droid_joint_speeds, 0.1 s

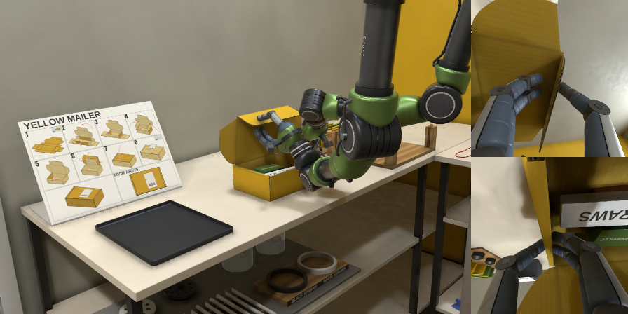R joints -23 6 87 -48 -87 -55, 581 -126 864, 50 0 -87, 1 100 0, 4, tips 0 -11 145, 12 10 146, -12 10 146. L joints -30 1 64 -158 -83 -22, 578 56 1003, 98 -1 20, -20 11 97, 22, tips 0 20 145, 12 -19 147, -12 -19 147. Torso joints 703. Base. Camera -402 1020 1306, 72 -63 -28, -67 -74 -5

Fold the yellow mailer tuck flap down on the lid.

[0.00, 0.02, -0.03, 0.00, 0.01, 0.01, 0.96, 0.000, -0.042, 0.011, 0.000, 0.037, 0.011, 0.000, 0.037, 0.011, 0.04, 0.00, 0.38, 1.03, 0.09, -0.83, 0.85, 0.000, 0.000, 0.000, 0.000, 0.000, 0.000, 0.000, 0.000, 0.000, 0.000, 0.000, 0.000, 0.00]
